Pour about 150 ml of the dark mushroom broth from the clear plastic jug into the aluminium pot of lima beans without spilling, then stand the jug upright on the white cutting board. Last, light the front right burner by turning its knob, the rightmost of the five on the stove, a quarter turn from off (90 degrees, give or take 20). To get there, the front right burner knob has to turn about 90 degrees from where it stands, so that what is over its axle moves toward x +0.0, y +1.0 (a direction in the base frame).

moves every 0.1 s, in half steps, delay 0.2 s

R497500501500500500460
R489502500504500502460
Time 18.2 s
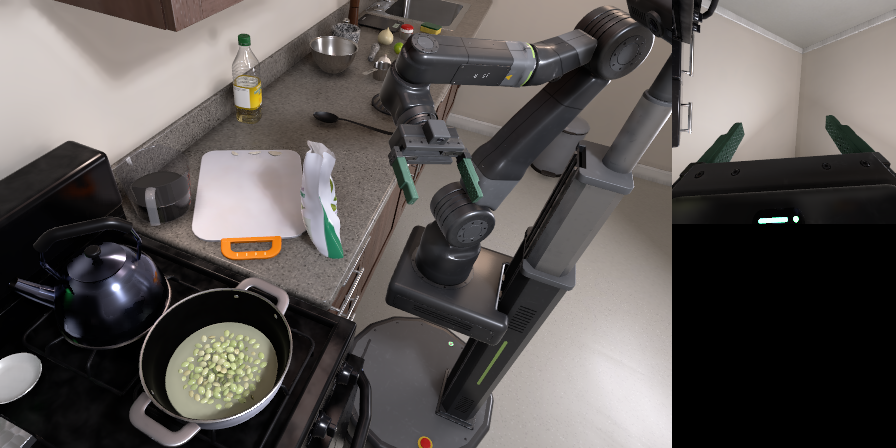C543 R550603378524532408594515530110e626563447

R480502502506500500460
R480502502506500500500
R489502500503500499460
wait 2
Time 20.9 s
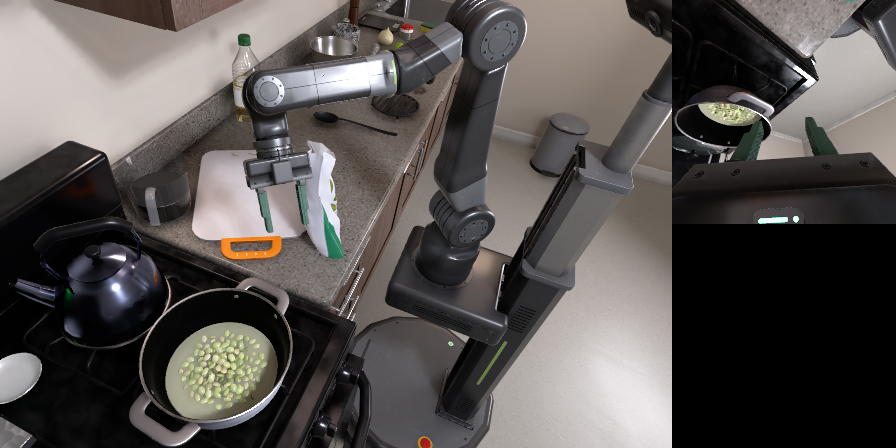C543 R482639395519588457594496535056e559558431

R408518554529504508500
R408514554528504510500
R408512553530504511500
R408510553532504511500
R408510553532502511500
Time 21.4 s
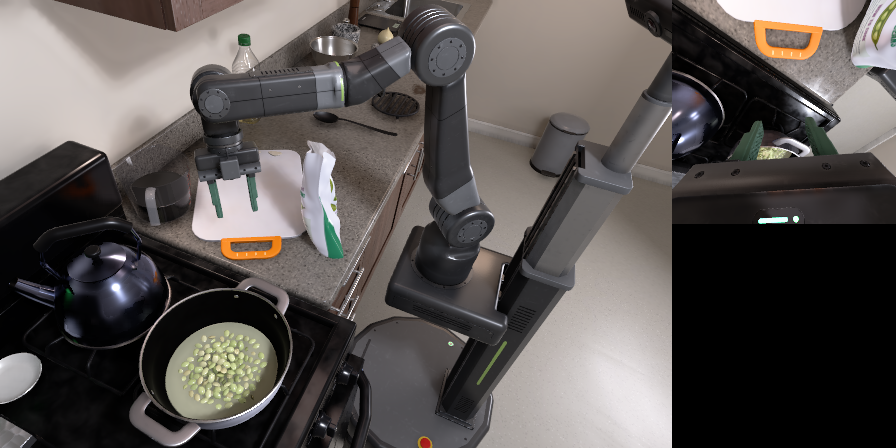C543 R457644409511598482595495530056e540565426

R407508552532504511500
R405506551531504513500
R406506547533504514500
R410506544535504515500
R412508539535504515500
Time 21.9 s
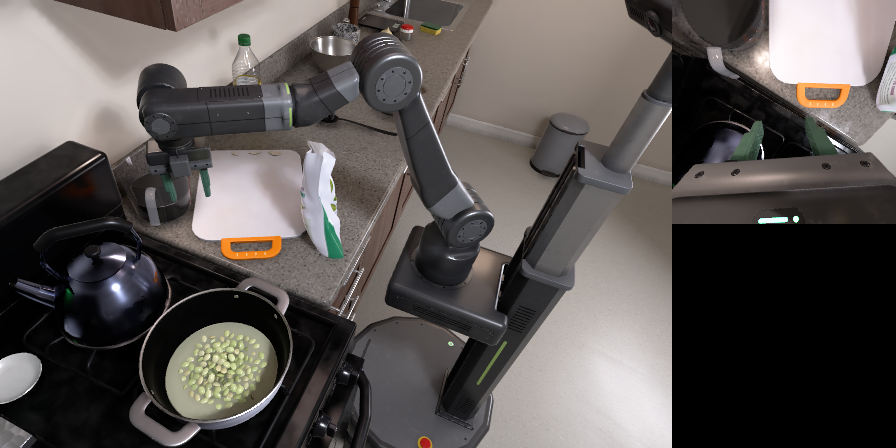C543 R430647422501599512597496526056e521577422

R416508534533504514500
R428514526529504512500
R444520520524502510500
R465522511515500506500
R483522504510500502500
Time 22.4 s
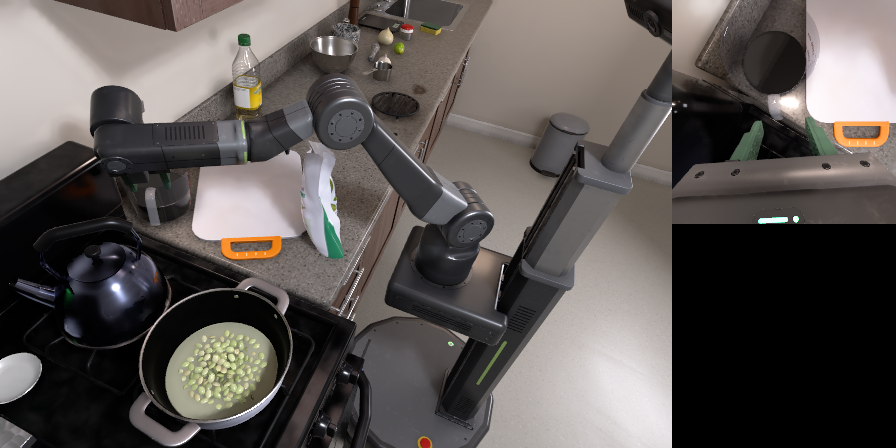C543 R409651430492592539598500522056e505593417

R495514502
hold
hold
hold
hold
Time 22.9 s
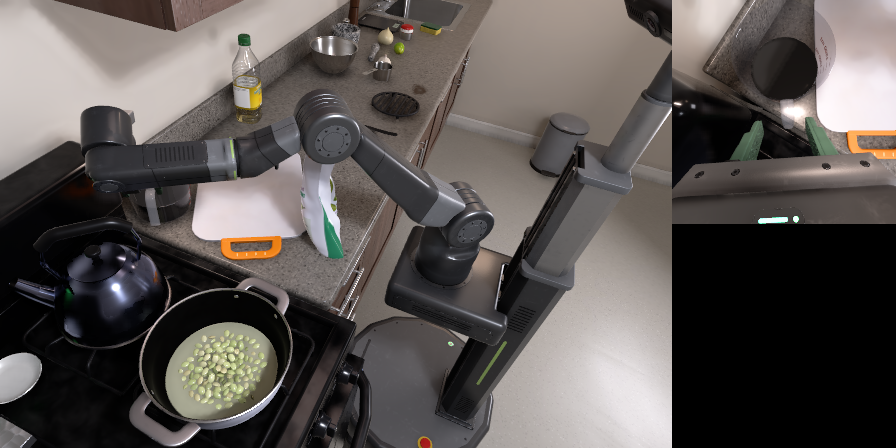C543 R406655431491590543598499522056e503596415

hold
R504496502
R506496502
R506496502
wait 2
R502512505500500500496
R503526514500500500489
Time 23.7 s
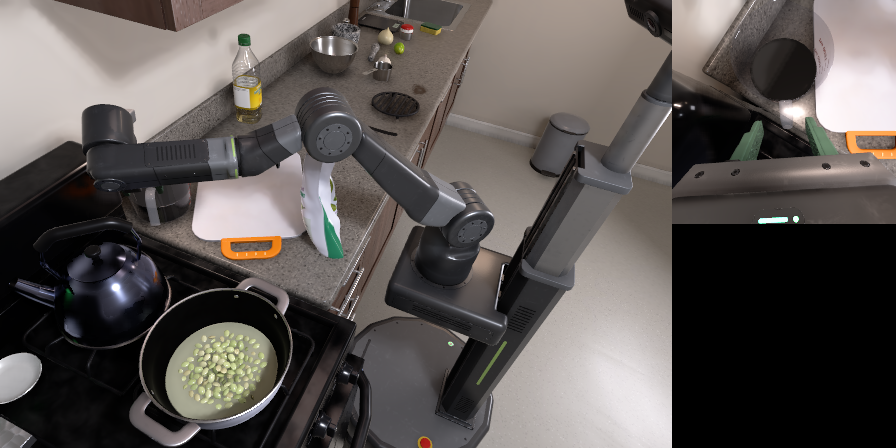C543 R406654431491590543598499522056e503596416

R501544522
R500554526499502502483
R500556526
R501550524500500500496
R500542522
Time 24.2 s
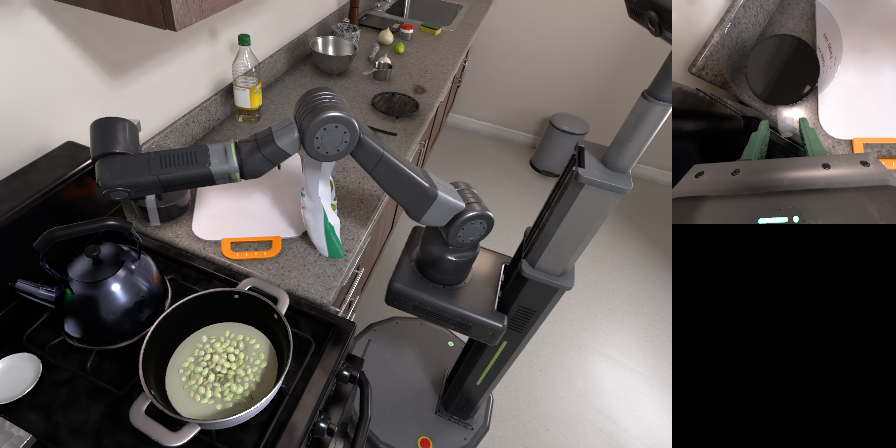C543 R406665436491590543598500521039e501597418

R499534517
R502522512
R503512508
hold
hold
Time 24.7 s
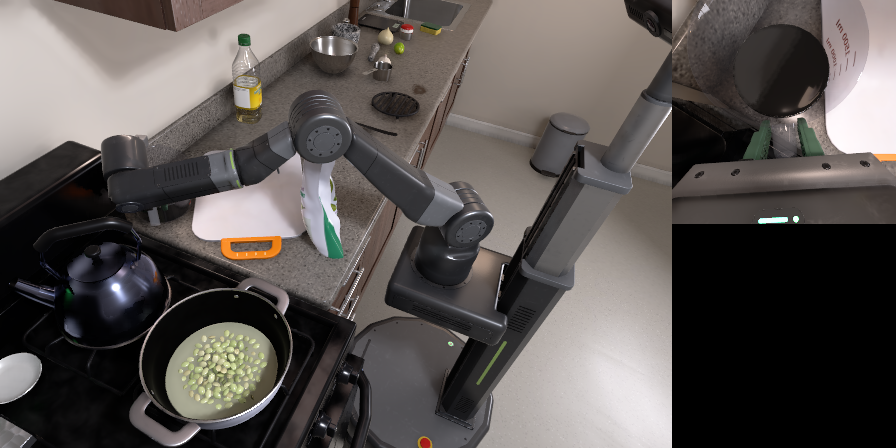C543 R405675440491590543598499521035e499599419

R501498503500500500465
hold
hold
hold
hold
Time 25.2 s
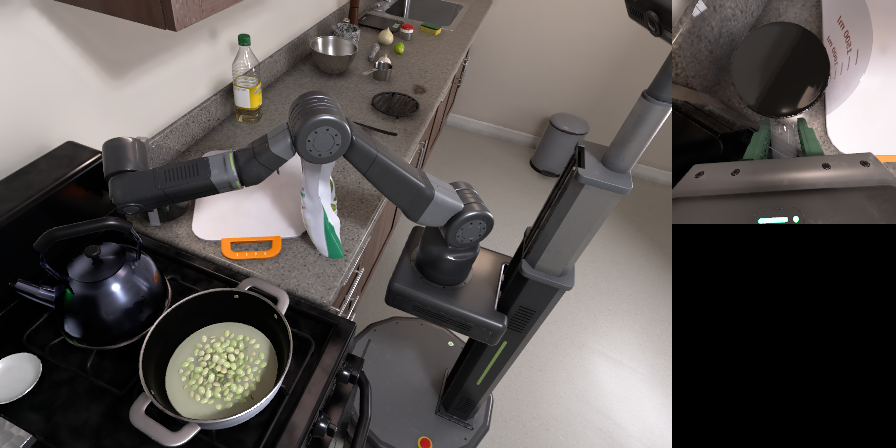C543 R405675440491590543598499521035e499600419

hold
hold
R501496503500500500500
hold
R503490503
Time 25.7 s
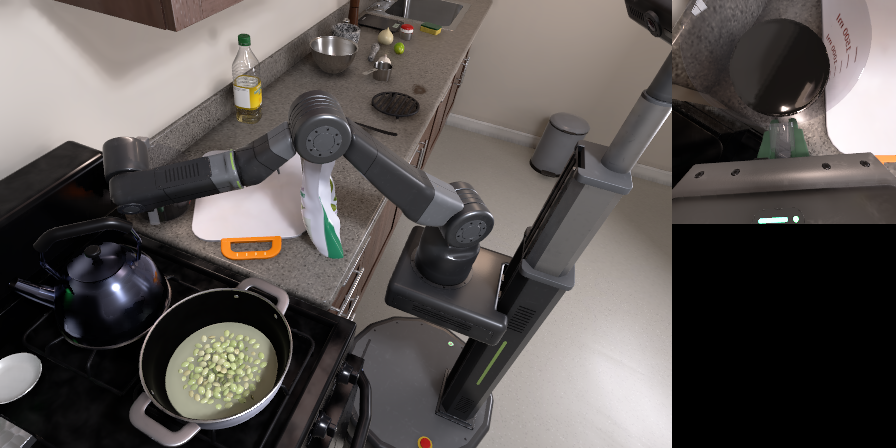C543 R405675440491590543598500521012e499599419

R503484503502500501500
R502474501
R503466499
R501458498
R503456499
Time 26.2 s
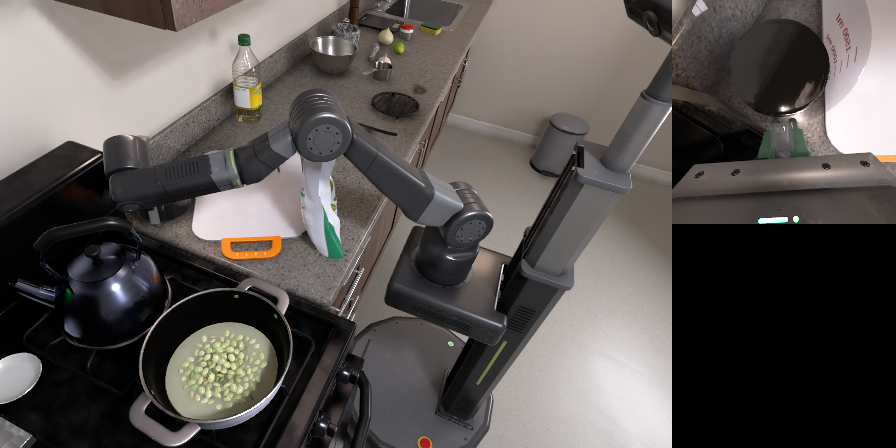C543 R405674440492591542598499521012e500598420

R501462498
R503464499
R503476499
R504484500510500502500
hold
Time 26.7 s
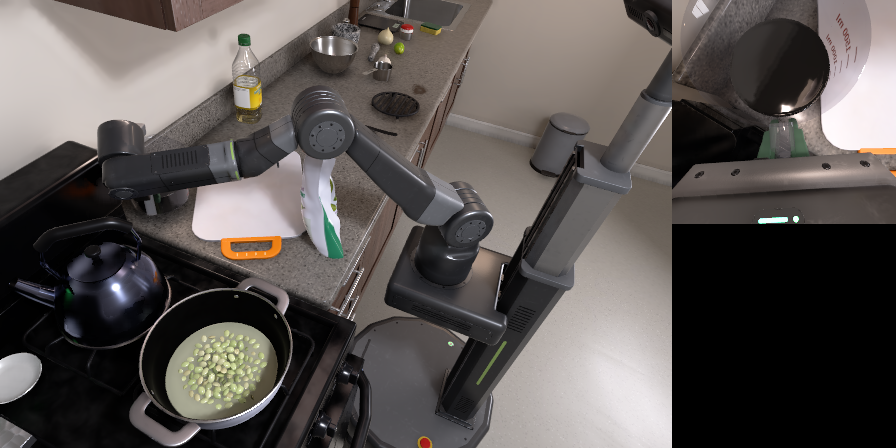C543 R405666439492591541598499521012e501597420

hold
R509482499507496503500
R519470495509494504500
R536460487508488501500
R545456480506482500500
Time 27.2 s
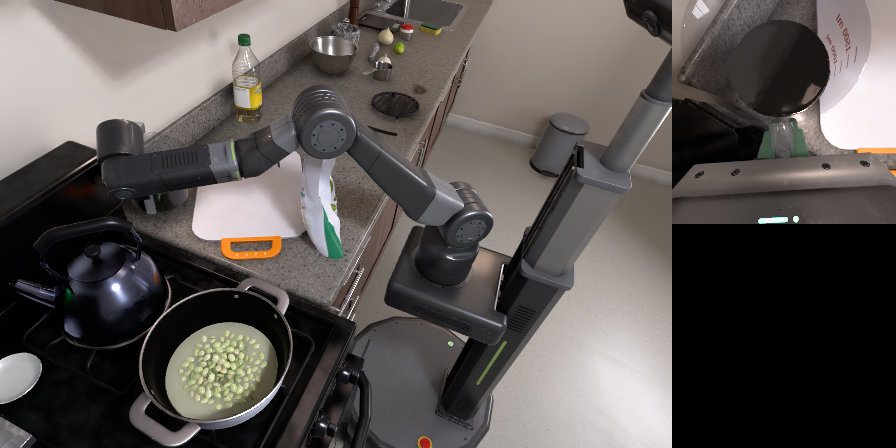C543 R406665439490590543597500523012e504594419

R556450476506474500500
R565446473508468501500
R570446469506466500500
R568446468506468502500
R568448468506468502500
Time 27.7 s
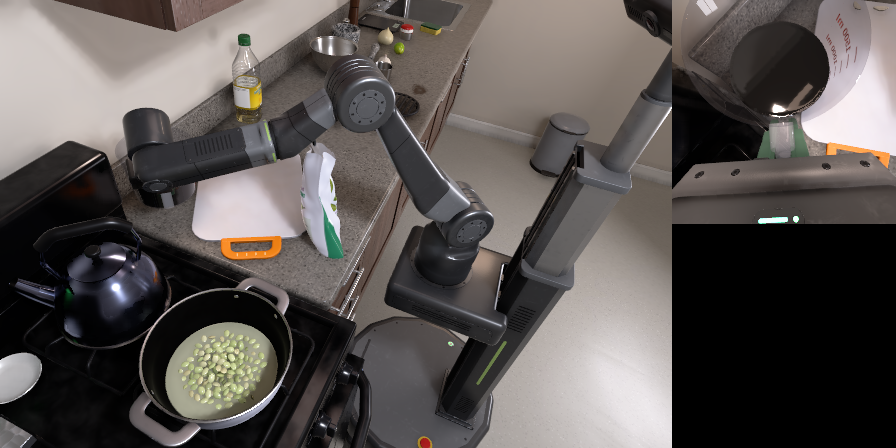C543 R420654432480589541589499545012e523576419

R571450465506466502500
R573450461506466502500
R571450460506468502500
R572452459506468502500
R574454457505468504500
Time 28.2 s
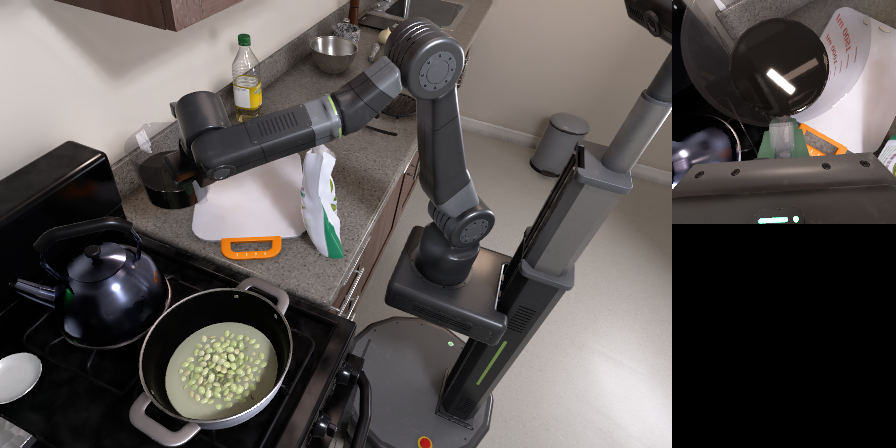C543 R439642422469590532570499572012e546563422

R575456456505470504500
R574456453503472503500
R574458453502474501500
R575456456501474498500
R575454456498474495500
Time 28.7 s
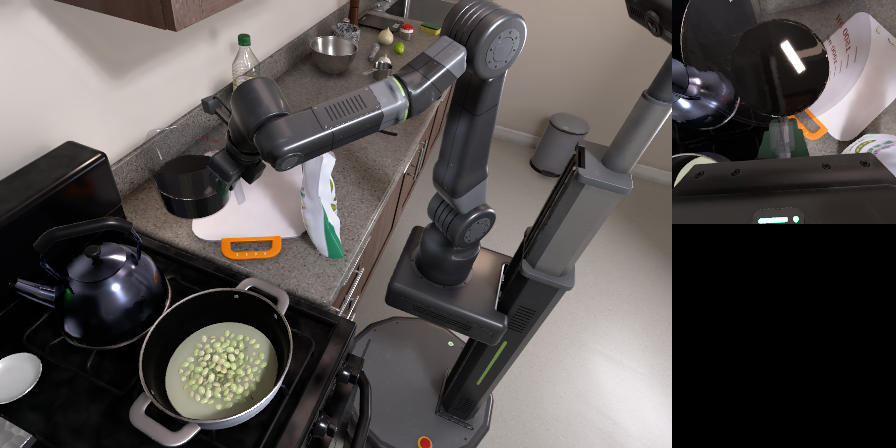C543 R459632409462590522546498589012e567556427

R573454455495472491500
R570456458497474488500
R566458461497474486500
R561462463498474484500
R558466466498474484500
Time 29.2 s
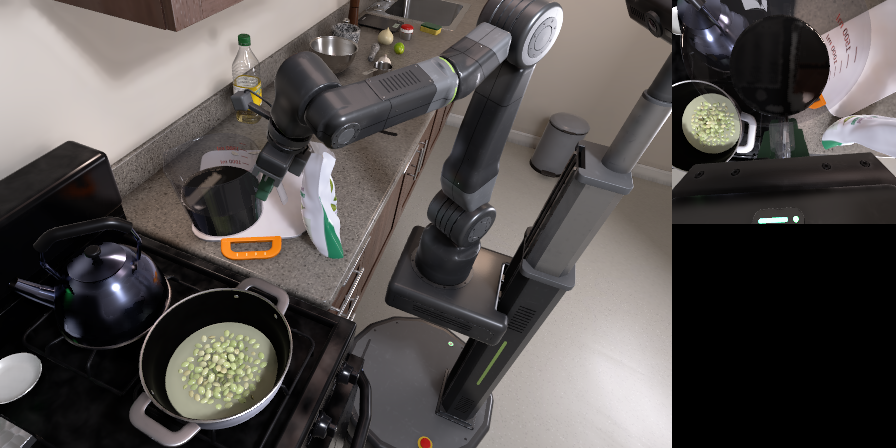C543 R479622397472596509521497598012e579555433

R555470467500476485500
R553474466500476485500
R552480465501474483500
R552486465502474486500
R552492465502474486500
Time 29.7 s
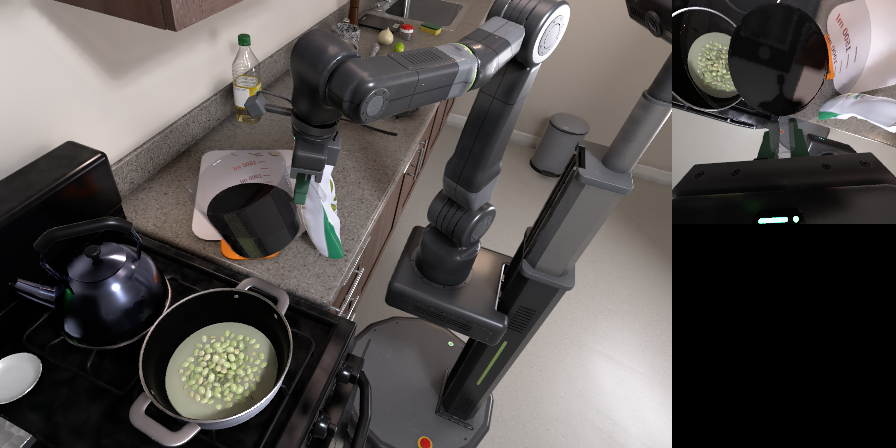C543 R495616387491600502495497600012e580554433

R550496464504472486500
R545506465502472490500
R542514468501476492500
R538520472502480494500
R531524472502482496500
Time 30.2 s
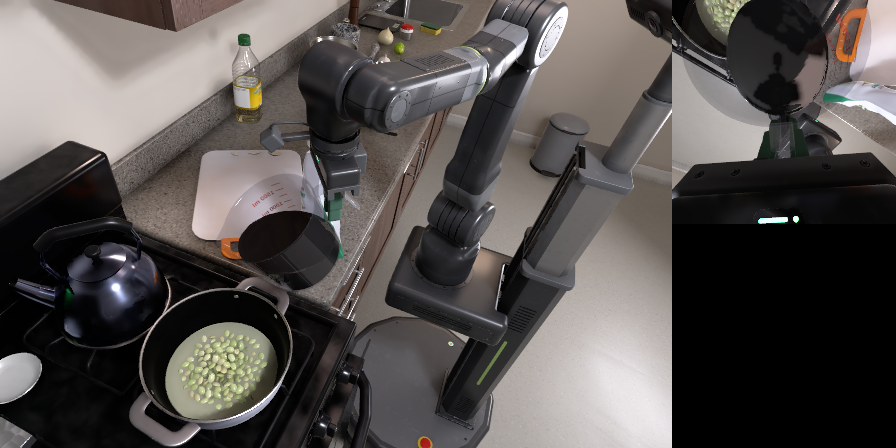C543 R509617378507600505468498595012e579555430

R525524478500484500500
R518522484499490502500
R511516489498494504500
R505510493498496504500
R501502498
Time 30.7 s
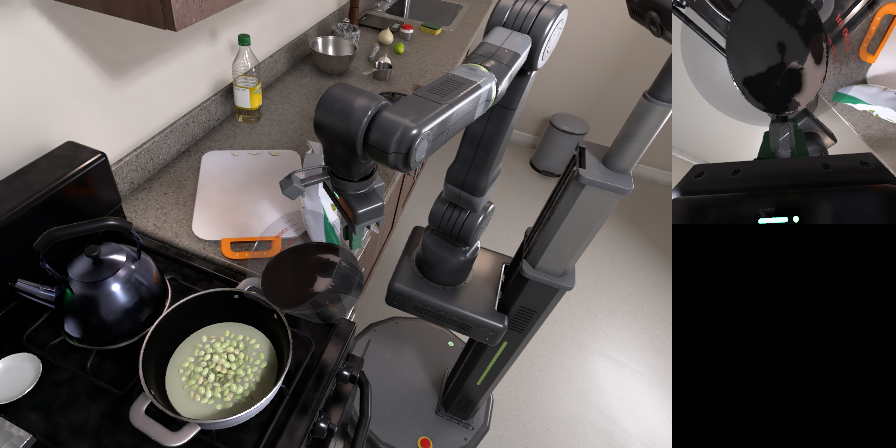C543 R516625371511599508455498589012e578555428

R500496500
R500494500496500505500
R500494500493500506500
R499492502
hold
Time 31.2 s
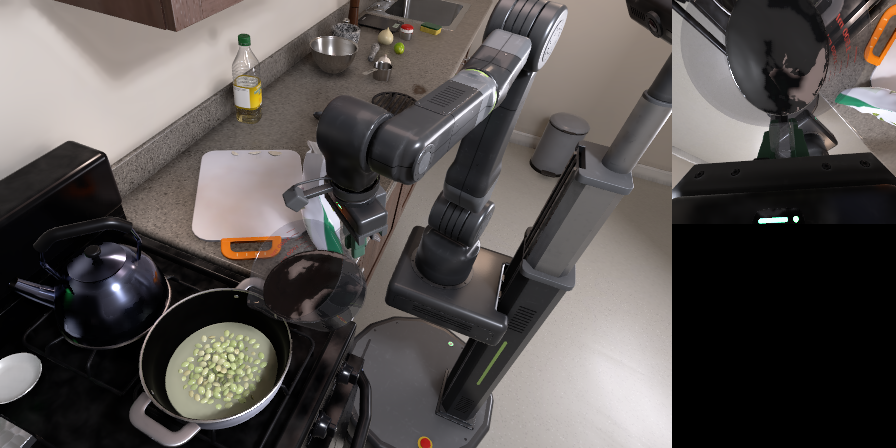C543 R517627371511599508454498589012e578555428

hold
R499494502496500505500
hold
R501492503
hold
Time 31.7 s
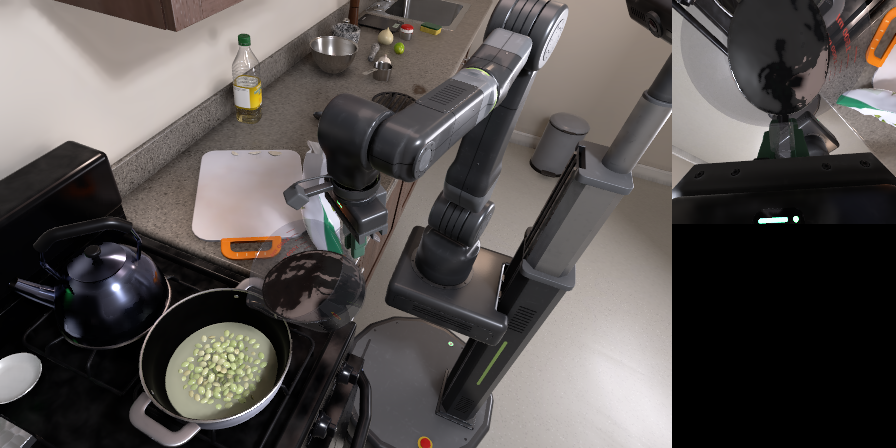C543 R516627371510599506454500589012e578555429

hold
hold
hold
hold
R491488496502500494500
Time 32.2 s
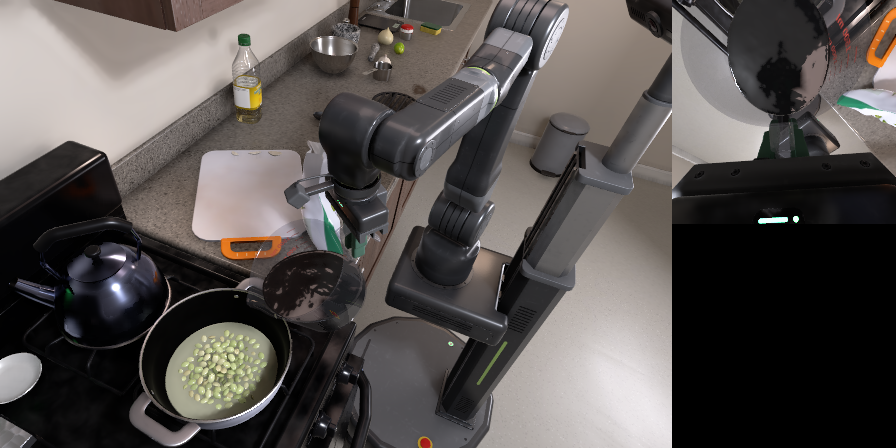C543 R517627371510599506454500589012e578555429

R483484493505500487500
R482488492506500485500
R488492497507500488500
R494492500506500492500
R494492500502500494500
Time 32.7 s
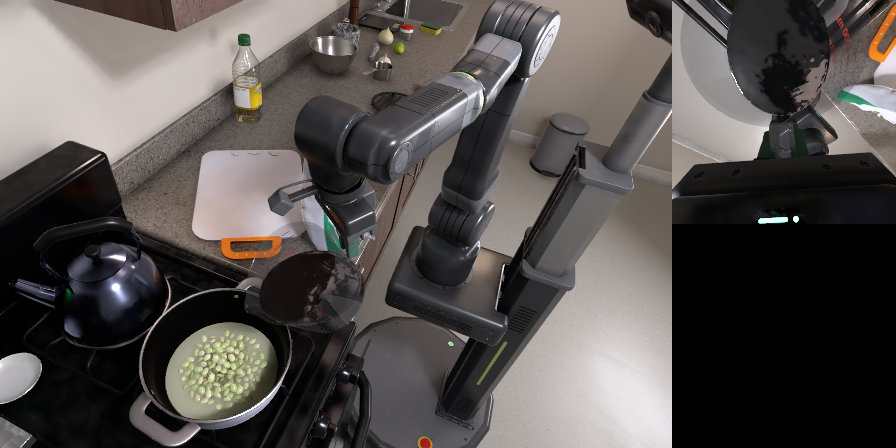C543 R514625369522597511454500589012e571557421

R496490498501500498500
R498492499501500498500
hold
hold
hold
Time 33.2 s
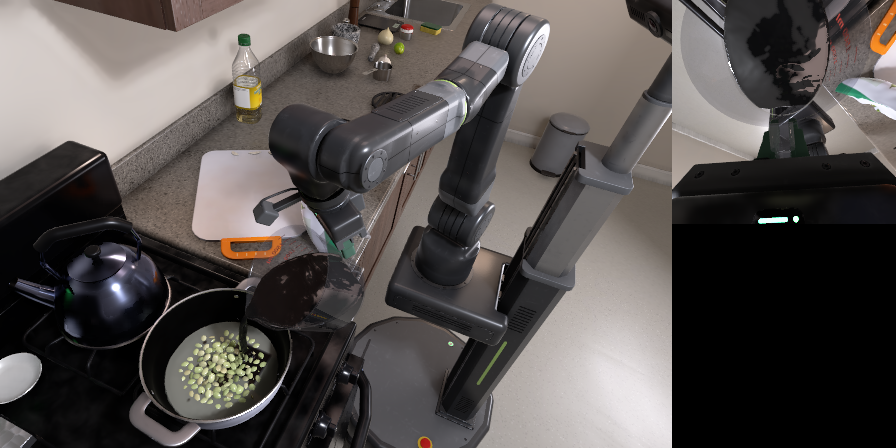C543 R513625369529594515454500589012e567558418

hold
hold
hold
hold
hold
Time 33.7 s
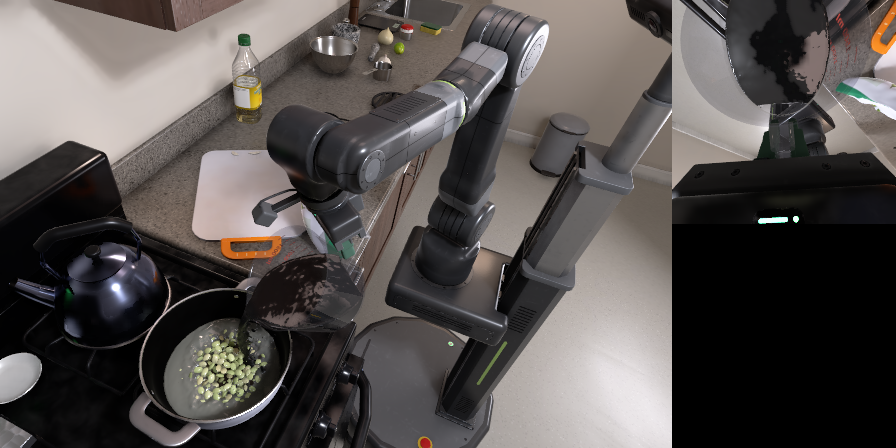C543 R513625369529595515454500589012e568558418

R499494502
R497494501
hold
hold
hold
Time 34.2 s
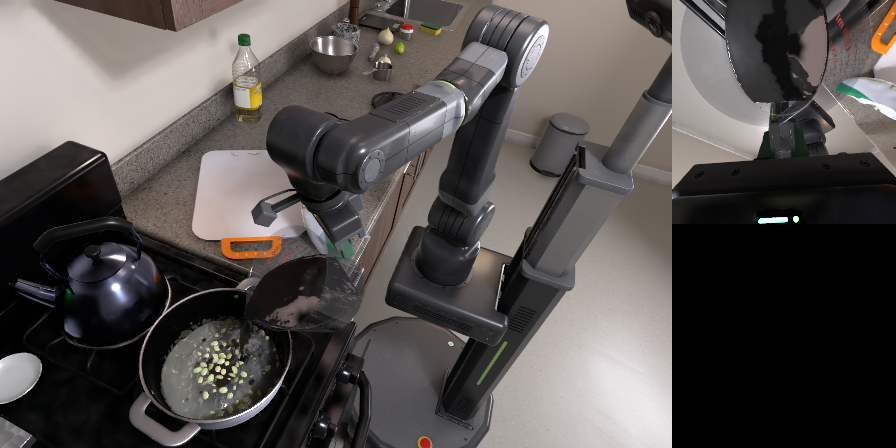C543 R512625369529595515454500589012e567558418

hold
hold
hold
hold
hold
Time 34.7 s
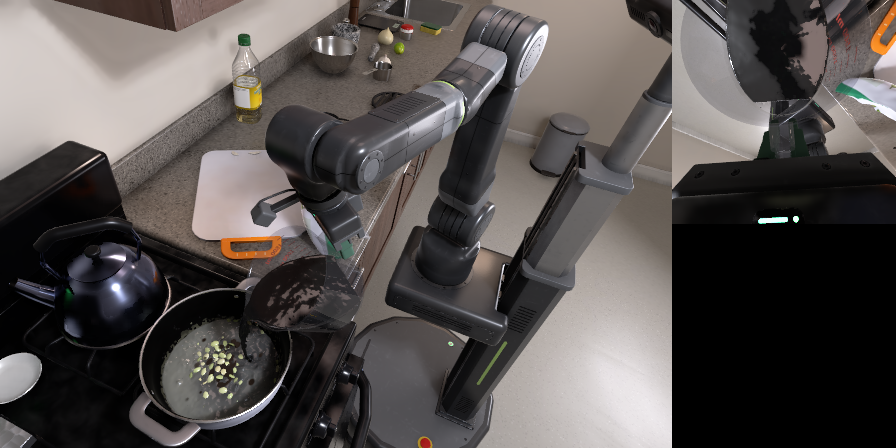C543 R512625369529595515454500589012e567558418

hold
hold
hold
hold
R499496502
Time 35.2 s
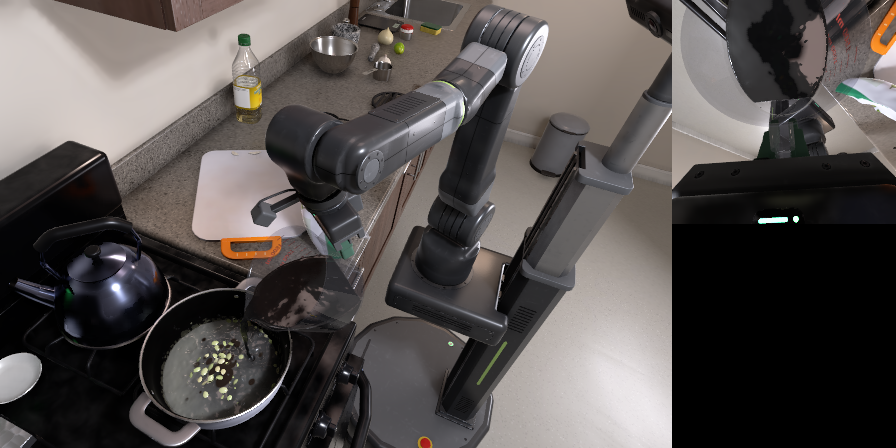C543 R512625369529595515454500589012e567558418

hold
hold
hold
hold
hold
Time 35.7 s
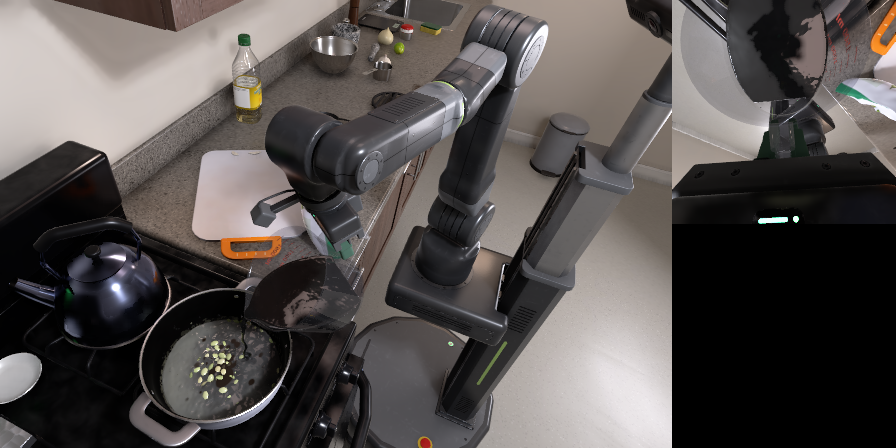C543 R512625369529595515454500589012e567558417

hold
hold
hold
hold
R501494503498500504500
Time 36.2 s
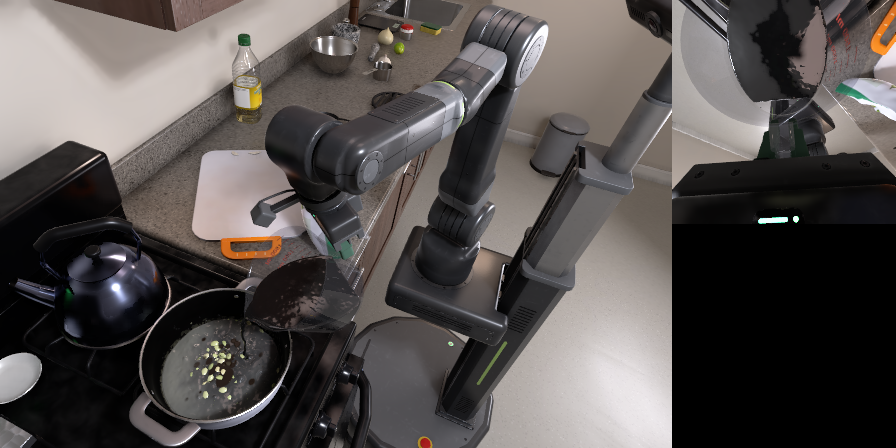C543 R512625369529595515454500589012e567558417

R507494505495500513500
R512498507488500523500
R521502511483500530500
R526506515482500532500
R528510516484500532500
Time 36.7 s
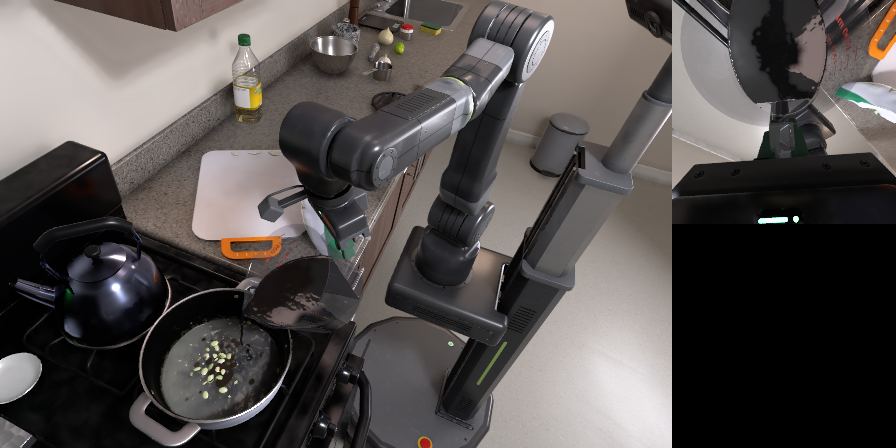C543 R514626370518598510454500589012e575555425

R527512513485500531500
R523514512487500527500
R518512510488500523500
R510506506490500518500
R503500503492500514500
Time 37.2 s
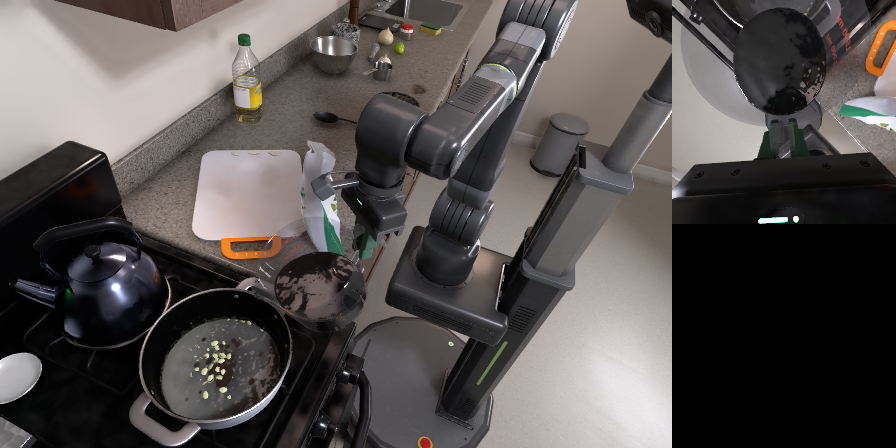C543 R521631373492600497454499589012e588554442

hold
hold
hold
hold
hold
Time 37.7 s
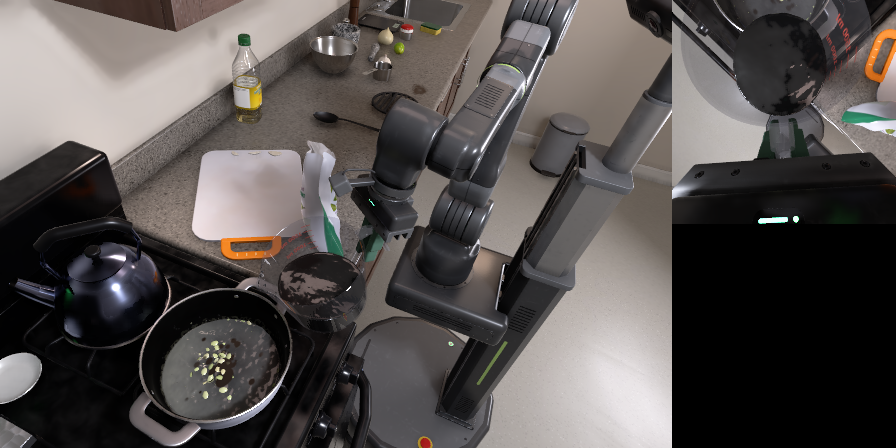C543 R521632373486599493454499589012e589554445

hold
R499492502
hold
hold
hold
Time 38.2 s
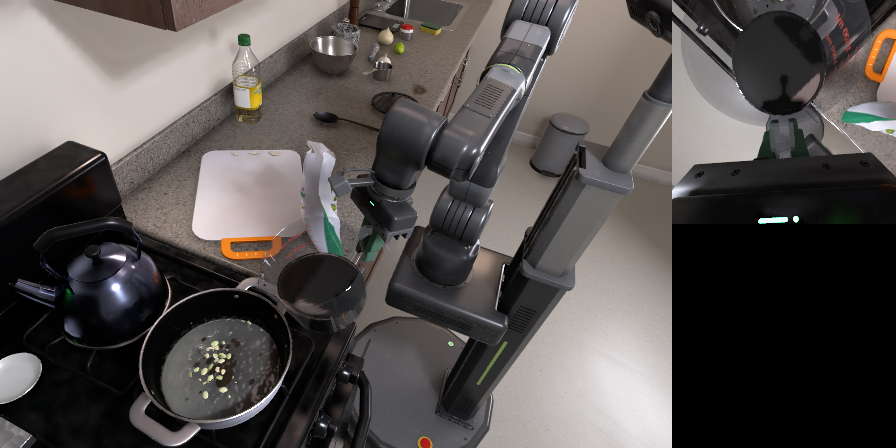C543 R521632373486599494454499589012e589554445

hold
hold
hold
hold
hold
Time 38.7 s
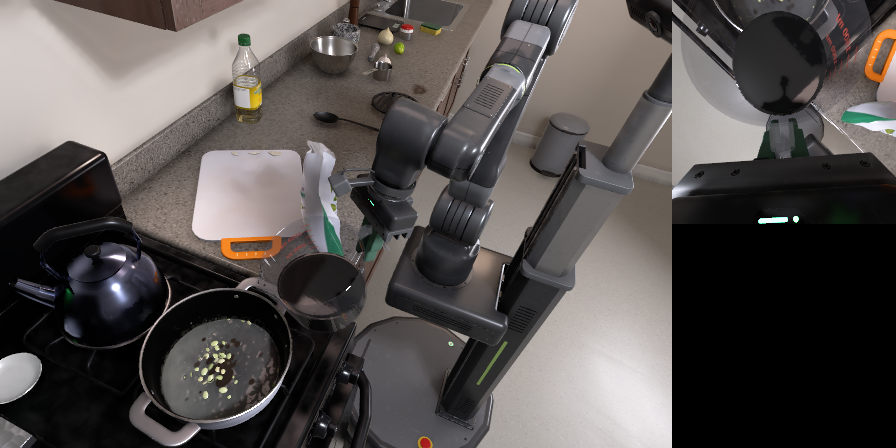C543 R521632373486599494454499589012e589554445

hold
hold
hold
hold
hold
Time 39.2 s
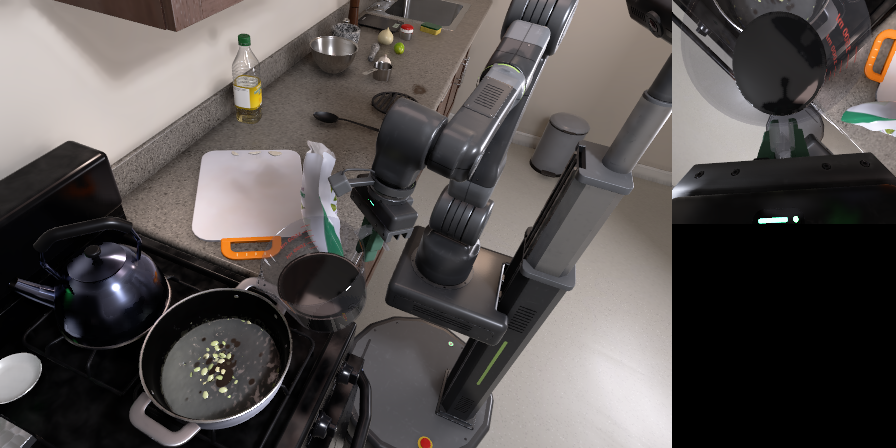C543 R521632373486599494454499589012e589554445

hold
hold
hold
hold
hold
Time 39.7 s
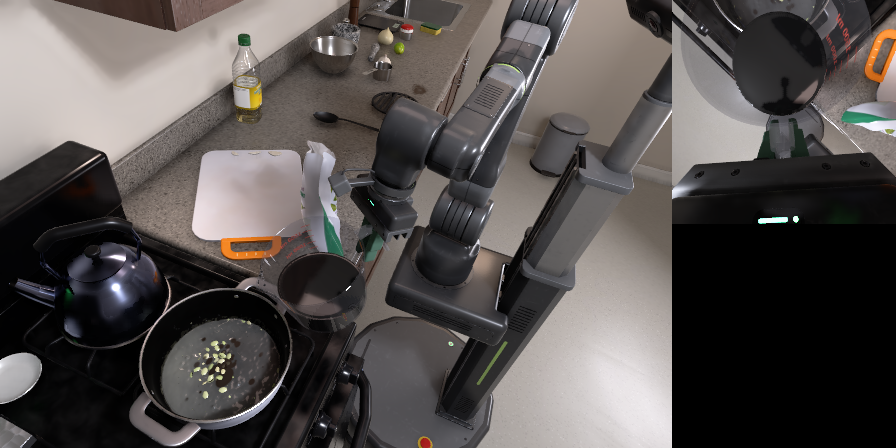C543 R521632373486599494454499589012e589554445

hold
hold
hold
hold
hold
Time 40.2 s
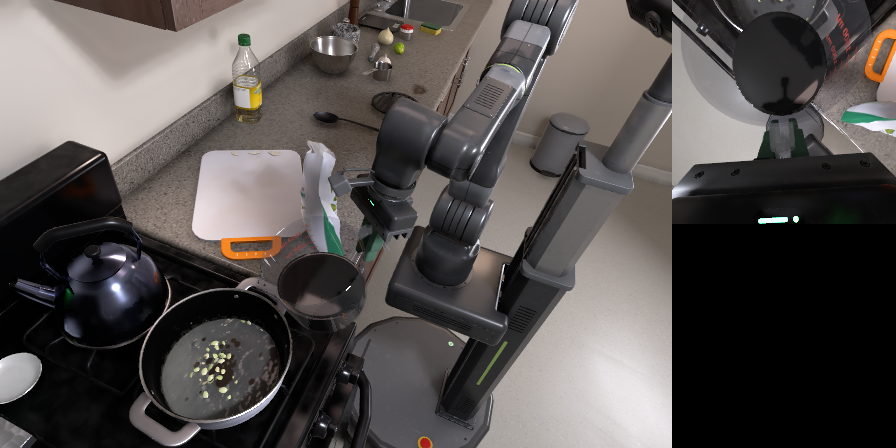C543 R521632373486599494454499589012e589554445

hold
hold
hold
hold
hold
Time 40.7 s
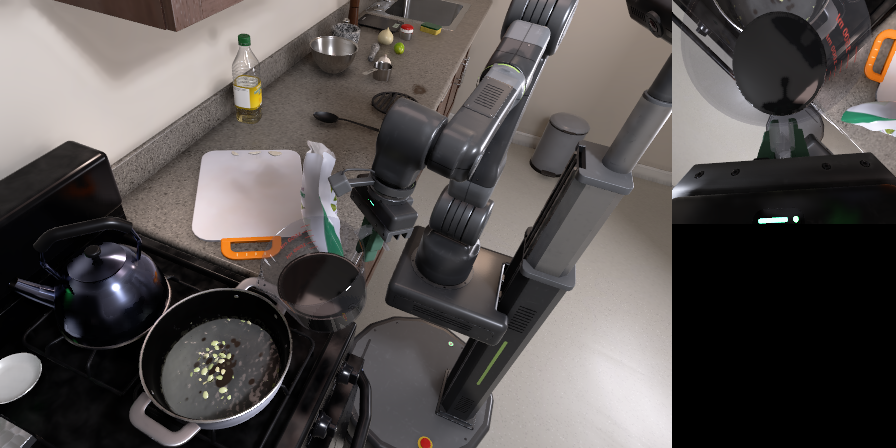C543 R521632373486599494454499589012e589554445

hold
hold
hold
hold
hold
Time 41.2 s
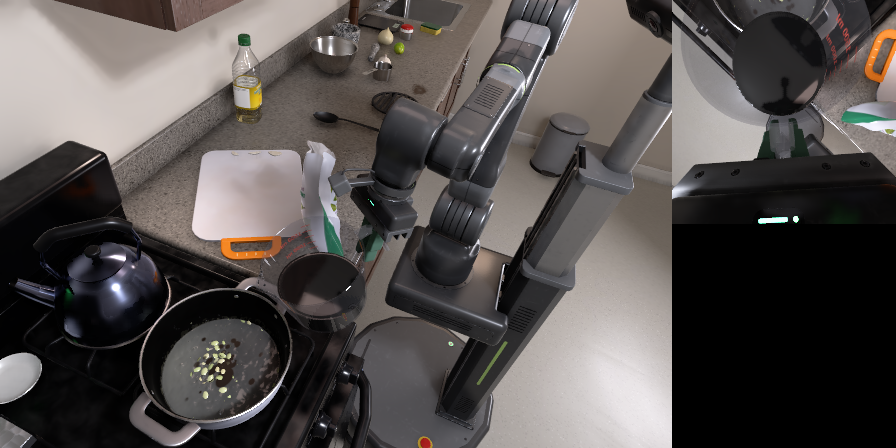C543 R521632373486599494454499589012e589554445

hold
hold
hold
hold
hold
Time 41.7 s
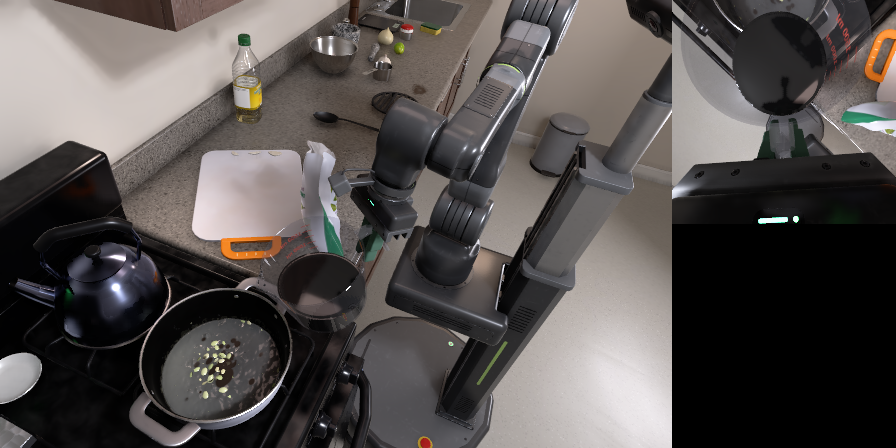C543 R521632373486599494454499589012e589554445

hold
hold
hold
hold
hold
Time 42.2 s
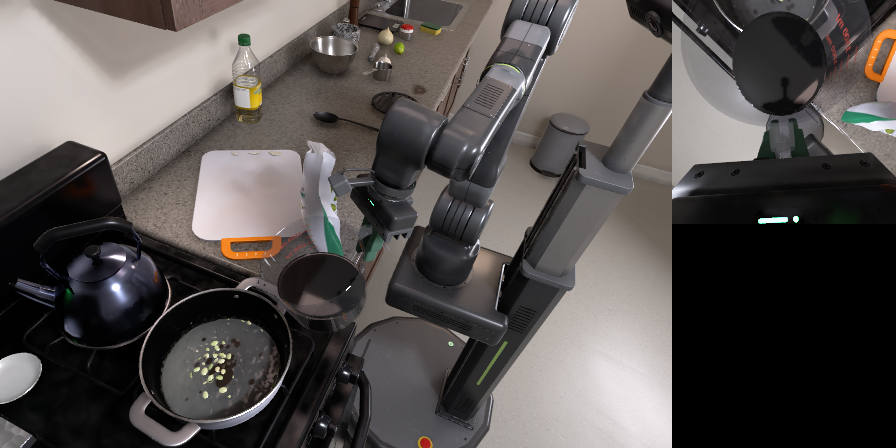C543 R521632373486599494454499589012e589554445

hold
hold
hold
hold
hold
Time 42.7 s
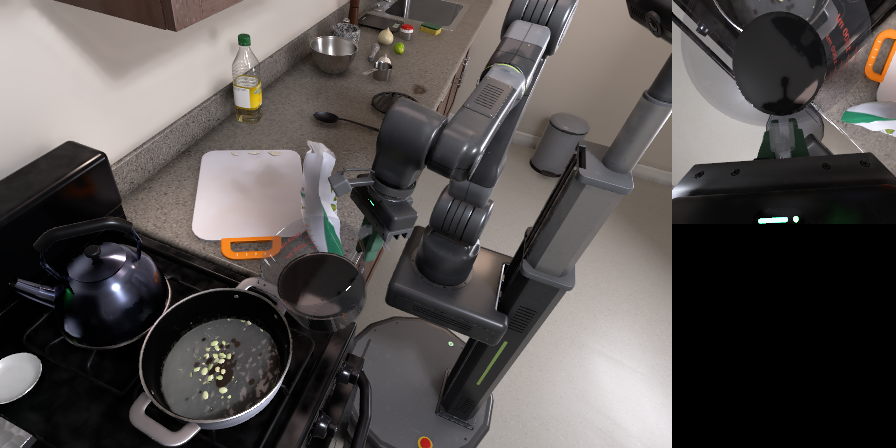C543 R521632373486599494454499589012e589554445

hold
hold
R490488513495500507500
R479482524494500510500
R469474537495502513500
